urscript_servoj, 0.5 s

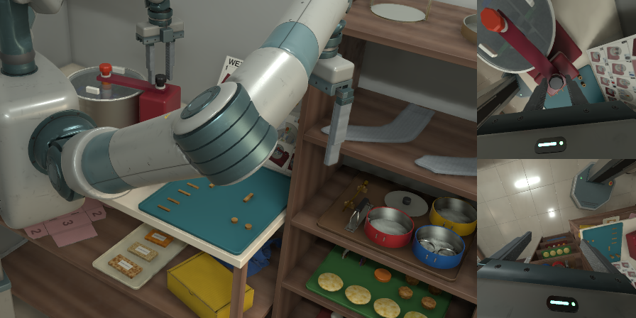R joints -2 121 29 108 -51 102 -149, 400 -451 496, 0 0 -100, 0 100 0, 128. L joints 130 48 -124 114 -68 77 146, 532 281 293, 0 0 -100, 100 -1 0, 47. Torso joints 735. Base. Camera -260 -1080 1012, 54 66 -53, 80 -60 7
servoj([-0.0306, 2.1159, 0.5102, 1.8891, -0.8912, 1.7801, -2.5946]) # right
rq_move(0) # right
servoj([2.2647, 0.8384, -2.1706, 1.9942, -1.1790, 1.3495, 2.5409]) # left
rq_move(162) # left
set_torso([0.735])
set_base([0.000, 0.000, 0.0000])

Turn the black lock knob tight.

servoj([2.2733, 0.8328, -2.1844, 1.9958, -1.1750, 1.3409, 2.6831]) # left
rq_move(215) # left
set_base([0.000, 0.000, 0.0002])
